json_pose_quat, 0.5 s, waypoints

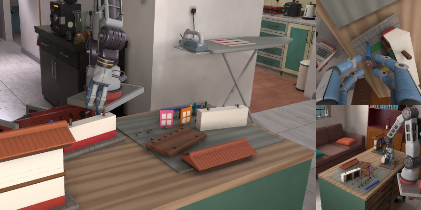R 450 -316 117, -20 -16 -97, 64 -77 -1, 27, tips 18 -22 147, 18 21 147, -18 17 145, -18 -18 146. Base. Camera 1217 -1428 603, -39 86 -34, 90 43 5
{"arm": {"position": [0.450, -0.316, 0.117], "rotation": [0.041, 0.932, 0.339, -0.123], "gripper": 0.027, "thumb": [0.018, -0.022, 0.147], "index": [0.018, 0.021, 0.147], "middle": [-0.018, 0.017, 0.145], "ring": [-0.018, -0.018, 0.146]}, "base": [0.000, 0.000, 0.000]}

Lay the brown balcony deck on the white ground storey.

{"arm": {"position": [0.467, -0.312, 0.146], "rotation": [0.037, 0.927, 0.354, -0.117], "gripper": 0.068, "thumb": [0.018, -0.044, 0.147], "index": [0.018, 0.043, 0.147], "middle": [-0.018, 0.043, 0.147], "ring": [-0.018, -0.043, 0.147]}}
